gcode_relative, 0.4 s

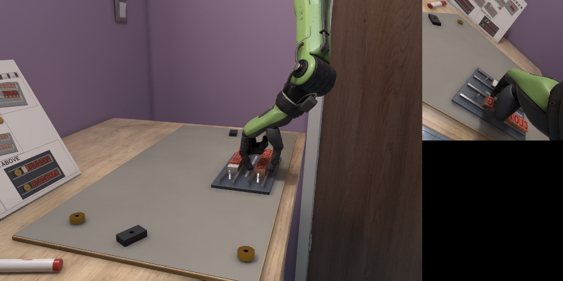R 97 -513 43, -7 3 -100, 14 -99 -4, 18, tips 16 24 124, 15 70 125, 7 43 71, -10 40 63. Base. Camera 796 -290 320, -86 -42 -29, -44 90 0

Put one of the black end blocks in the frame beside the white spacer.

G91 G1 X24.8 Y-4.8 Z27.5 A-3.9 B-1.8 C-2.2 S18.3
M100 (middle) -0.5 0.3 1.0
M100 (ring) 0.0 0.8 1.0
